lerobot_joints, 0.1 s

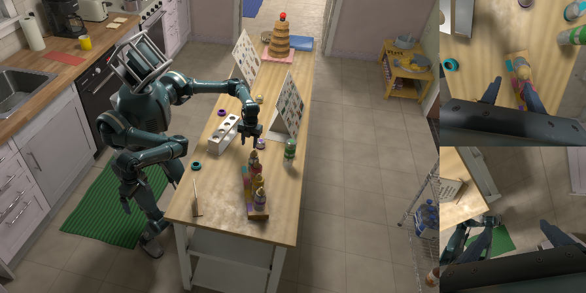R joints 85 -24 63 115 83 114 78, 349 -395 253, 0 -1 -100, 16 -99 1, 110. L joints 90 35 -77 84 -92 103 -32, 523 186 211, 1 0 -100, 99 17 1, 48. Torso joints 373. Base. Camera 1091 -897 1297, -42 61 -67, 83 56 0
{"right_j1.pos": 85.2, "right_j2.pos": -23.6, "right_j3.pos": 62.5, "right_j4.pos": 115.5, "right_j5.pos": 82.8, "right_j6.pos": 114.5, "right_j7.pos": 78.1, "right_grip.pos": 100, "left_j1.pos": 89.8, "left_j2.pos": 35.3, "left_j3.pos": -76.6, "left_j4.pos": 84.3, "left_j5.pos": -92.0, "left_j6.pos": 103.0, "left_j7.pos": -31.7, "left_grip.pos": 43, "t1.pos": 373.0, "forward.pos": 0.0, "left.pos": 0.0, "turn_left.pos": 0.0}

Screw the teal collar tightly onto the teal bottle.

{"right_j1.pos": 85.4, "right_j2.pos": -23.7, "right_j3.pos": 62.8, "right_j4.pos": 115.4, "right_j5.pos": 82.6, "right_j6.pos": 114.2, "right_j7.pos": 78.2, "right_grip.pos": 100, "left_j1.pos": 91.8, "left_j2.pos": 38.0, "left_j3.pos": -79.7, "left_j4.pos": 95.9, "left_j5.pos": -87.6, "left_j6.pos": 101.3, "left_j7.pos": -22.2, "left_grip.pos": 63, "t1.pos": 373.0, "forward.pos": 0.0, "left.pos": -0.1, "turn_left.pos": 0.0}
